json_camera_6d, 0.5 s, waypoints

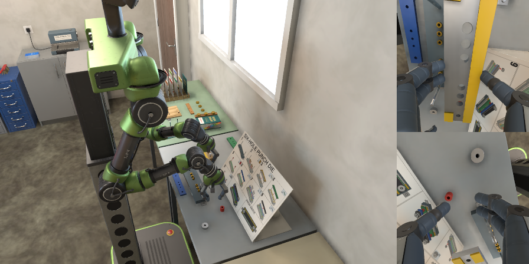R 67 286 1329, 3 82 57, -100 1 3, 38, tips 0 -28 146, 12 26 146, -12 28 147. L 38 156 1490, 2 82 57, 95 -20 25, 51, tips 0 34 145, 12 -34 146, -12 -34 146. Base. Camera 1935, -2 -82 -57
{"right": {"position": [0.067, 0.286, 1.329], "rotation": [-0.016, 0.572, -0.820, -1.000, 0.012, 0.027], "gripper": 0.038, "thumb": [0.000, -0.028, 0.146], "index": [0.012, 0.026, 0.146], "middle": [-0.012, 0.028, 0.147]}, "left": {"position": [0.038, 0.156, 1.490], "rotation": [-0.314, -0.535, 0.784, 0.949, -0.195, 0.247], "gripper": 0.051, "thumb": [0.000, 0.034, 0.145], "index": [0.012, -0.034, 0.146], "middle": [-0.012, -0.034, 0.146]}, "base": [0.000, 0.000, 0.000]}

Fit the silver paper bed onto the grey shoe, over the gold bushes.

{"right": {"position": [0.067, 0.286, 1.329], "rotation": [-0.016, 0.572, -0.820, -1.000, 0.011, 0.027], "gripper": 0.038, "thumb": [0.000, -0.029, 0.146], "index": [0.012, 0.026, 0.146], "middle": [-0.012, 0.027, 0.147]}, "left": {"position": [-0.018, 0.168, 1.477], "rotation": [-0.315, -0.535, 0.784, 0.949, -0.195, 0.247], "gripper": 0.035, "thumb": [0.000, 0.018, 0.141], "index": [0.012, -0.020, 0.143], "middle": [-0.012, -0.020, 0.144]}, "base": [0.000, 0.000, 0.000]}
